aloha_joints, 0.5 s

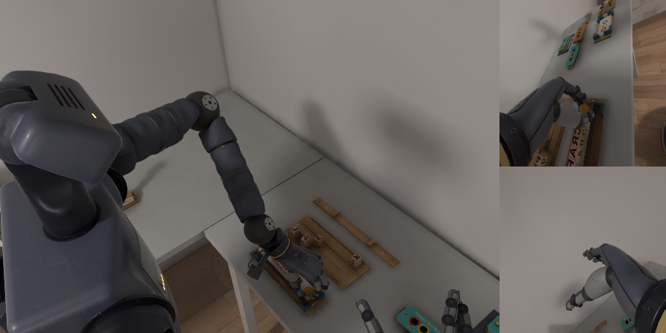R joints -22 35 38 142 -100 32 -117, 417 -277 1305, 50 87 3, 85 -50 20, 96, tips 15 -12 123, 21 106 124, 4 106 125, -13 107 122, -28 104 102. L joints 77 31 -128 106 7 -34 86, 439 53 864, 3 -3 -100, -71 70 -4, 17, tips 23 -30 124, 23 -61 125, 7 -64 126, -10 -41 58, -21 -40 52. Torso joints 831. Camera 145 -516 1878, 24 70 -67, 90 -42 -12
[1.339, 0.543, -2.239, 1.856, 0.130, -0.592, 1.502, 0.18, 0.023, -0.030, 0.124, 0.023, -0.061, 0.125, 0.007, -0.064, 0.126, -0.010, -0.041, 0.058, -0.021, -0.040, 0.052, -0.388, 0.611, 0.662, 2.482, -1.739, 0.557, -2.046, 1.00, 0.015, -0.012, 0.123, 0.021, 0.106, 0.124, 0.004, 0.106, 0.125, -0.013, 0.107, 0.122, -0.028, 0.104, 0.102, 0.831]

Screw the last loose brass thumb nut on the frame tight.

[1.510, 0.340, -2.461, 1.445, -0.126, 0.453, 1.198, 0.00, 0.016, -0.041, 0.121, 0.023, -0.056, 0.124, 0.006, -0.057, 0.123, -0.010, -0.043, 0.055, -0.021, -0.041, 0.051, -0.380, 0.611, 0.653, 2.479, -1.750, 0.559, -2.041, 1.00, 0.015, -0.012, 0.123, 0.021, 0.106, 0.124, 0.004, 0.106, 0.125, -0.013, 0.107, 0.122, -0.028, 0.104, 0.102, 0.831]
